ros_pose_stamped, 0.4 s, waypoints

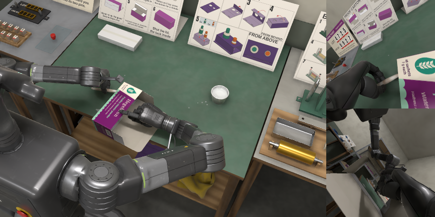R 439 -73 851, 19 82 -55, -25 58 78, 0, tips 32 78 95, 29 110 121, 5 40 64, -10 38 59, -22 37 54. L 517 101 840, 0 0 -100, -93 -37 0, 9, tips 14 -34 124, 23 -57 125, 6 -58 125, -10 -42 56, -22 -42 51. Base. Camera -232 -493 1976, 54 24 -81, 42 -91 1
right_pose: {position: {x: 0.4390, y: -0.0729, z: 0.8507}, orientation: {x: -0.069, y: 0.877, z: 0.455, w: 0.141}}
right_gripper: {position: 0.0000}
right_thumb: {thumb_x: 0.0323, thumb_y: 0.0780, thumb_z: 0.0946}
right_index: {index_x: 0.0289, index_y: 0.1097, index_z: 0.1211}
right_middle: {middle_x: 0.0054, middle_y: 0.0404, middle_z: 0.0642}
right_ring: {ring_x: -0.0099, ring_y: 0.0375, ring_z: 0.0587}
right_little: {little_x: -0.0223, little_y: 0.0371, little_z: 0.0541}
left_pose: {position: {x: 0.5172, y: 0.1013, z: 0.8398}, orientation: {x: 0.828, y: -0.561, z: 0.001, w: 0.001}}
left_gripper: {position: 0.0085}
left_thumb: {thumb_x: 0.0143, thumb_y: -0.0343, thumb_z: 0.1243}
left_index: {index_x: 0.0232, index_y: -0.0572, index_z: 0.1252}
left_middle: {middle_x: 0.0056, middle_y: -0.0584, middle_z: 0.1250}
left_ring: {ring_x: -0.0100, ring_y: -0.0424, ring_z: 0.0561}
left_little: {little_x: -0.0218, little_y: -0.0416, little_z: 0.0506}
base: {forward: 0.0000, left: 0.0000, turn_left: 0.000}

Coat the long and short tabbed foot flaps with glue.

right_pose: {position: {x: 0.4393, y: -0.0744, z: 0.8463}, orientation: {x: -0.070, y: 0.880, z: 0.446, w: 0.145}}
right_thumb: {thumb_x: 0.0327, thumb_y: 0.0781, thumb_z: 0.0953}
right_index: {index_x: 0.0282, index_y: 0.0963, index_z: 0.1252}
right_middle: {middle_x: 0.0054, middle_y: 0.0404, middle_z: 0.0641}
right_ring: {ring_x: -0.0098, ring_y: 0.0379, ring_z: 0.0591}
right_little: {little_x: -0.0222, little_y: 0.0371, little_z: 0.0540}
left_pose: {position: {x: 0.5184, y: 0.1063, z: 0.8395}, orientation: {x: 0.828, y: -0.560, z: 0.001, w: 0.001}}
left_gripper: {position: 0.0000}
left_thumb: {thumb_x: 0.0168, thumb_y: -0.0445, thumb_z: 0.1213}
left_index: {index_x: 0.0226, index_y: -0.0535, index_z: 0.1240}
left_middle: {middle_x: 0.0053, middle_y: -0.0542, middle_z: 0.1234}
left_ring: {ring_x: -0.0096, ring_y: -0.0412, ring_z: 0.0572}
left_little: {little_x: -0.0207, little_y: -0.0398, little_z: 0.0519}
base: {forward: -0.0001, left: 0.0002, turn_left: 0.000}
